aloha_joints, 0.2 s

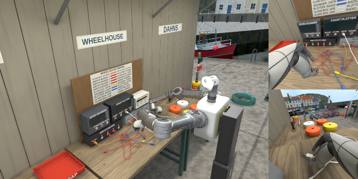R joints 80 24 -110 39 -111 85 -2, 771 -312 33, 53 -36 -77, -56 -83 0, 16, tips 15 28 134, 16 74 135, 7 47 80, -11 43 71. L joints 104 109 -111 131 -116 41 -90, 490 357 252, 18 -38 -91, -90 -43 1, 16, tips 15 -28 134, 16 -74 136, 6 -47 80, -11 -43 71. Torso joints 783. Base. Camera -369 1377 1168, 61 -69 -38, -75 -66 -3
[1.812, 1.910, -1.941, 2.278, -2.019, 0.712, -1.574, 0.16, 0.015, -0.028, 0.134, 0.016, -0.074, 0.136, 0.006, -0.047, 0.080, -0.011, -0.043, 0.071, 1.404, 0.416, -1.925, 0.674, -1.939, 1.492, -0.040, 0.16, 0.015, 0.028, 0.134, 0.016, 0.074, 0.135, 0.007, 0.047, 0.080, -0.011, 0.043, 0.071, 0.783, 0.000, 0.000, 0.000]

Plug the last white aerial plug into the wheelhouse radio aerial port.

[1.812, 1.911, -1.942, 2.278, -2.019, 0.710, -1.575, 0.15, 0.015, -0.028, 0.134, 0.016, -0.074, 0.135, 0.006, -0.047, 0.080, -0.011, -0.043, 0.071, 1.372, 0.382, -1.923, 0.588, -1.950, 1.457, -0.075, 0.11, 0.016, 0.033, 0.134, 0.016, 0.069, 0.135, 0.007, 0.047, 0.081, -0.011, 0.043, 0.071, 0.783, 0.000, 0.000, 0.000]
